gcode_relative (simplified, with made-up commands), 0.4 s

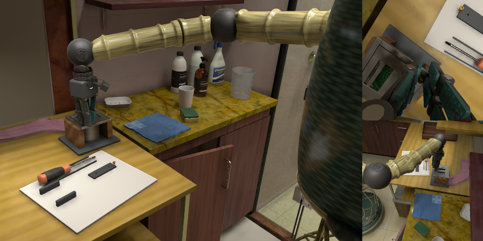R 889 15 122, -2 -1 -100, -16 99 0, 15. Base. Camera 61 724 635, 48 -76 -43, -83 -56 6

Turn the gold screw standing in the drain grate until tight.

G91 G1 X6.3 Y-9.1 Z0.3 A0.0 B-0.1 C43.0 S14.8
